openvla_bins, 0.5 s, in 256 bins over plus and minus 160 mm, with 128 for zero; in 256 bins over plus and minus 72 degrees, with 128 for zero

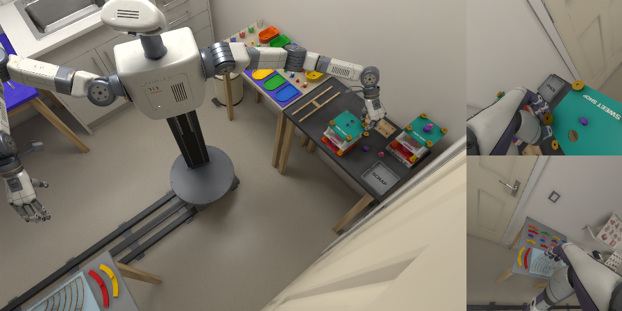R -620 150 949, 6 47 88, 30 83 -46, 96, tips 15 -12 123, 21 106 124, 4 106 125, -13 107 122, -28 104 102. L 596 -140 1292, 7 47 88, -38 -81 46, 16, tips 15 -29 124, 24 -62 126, 6 -58 125, -10 -41 59, -21 -40 53. Base. Camera 1276, -6 -47 -88

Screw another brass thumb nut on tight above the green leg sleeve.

128 128 128 128 128 128 255 128 128 128 128 128 128 128 128 128 128 128 128 128 128 128 129 128 126 128 130 130 4 128 128 128 128 128 128 128 128 128 128 127 126 128 127 127 128 128 128
